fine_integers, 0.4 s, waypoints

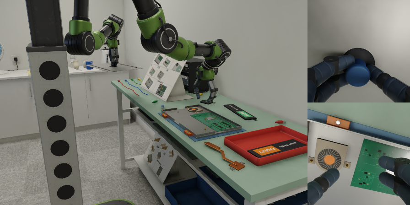R 549 -26 92, 0 -1 -100, 35 -94 1, 50, tips 0 -34 145, 12 33 147, -12 33 147. L 235 467 213, 0 0 -100, -8 100 0, 12, tips 0 16 144, 12 -14 146, -12 -12 145. Base. Camera -120 -993 423, 37 88 -30, 92 -39 -1
54887,-2612,9161,30779,5538,-12,4954,0,-3360,14546,1151,3304,14674,-1151,3302,14674,23540,46730,21312,1323,-31373,13,1153,0,1581,14402,1152,-1353,14558,-1152,-1210,14537,0,0,0

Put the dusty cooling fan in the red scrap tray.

54313,2611,7460,31376,12,41,4980,0,-3413,14538,1152,3247,14710,-1151,3245,14711,23526,46745,21376,1322,-31375,20,0,0,247,13865,1151,-14,14012,-1151,-10,14037,-8,2,0
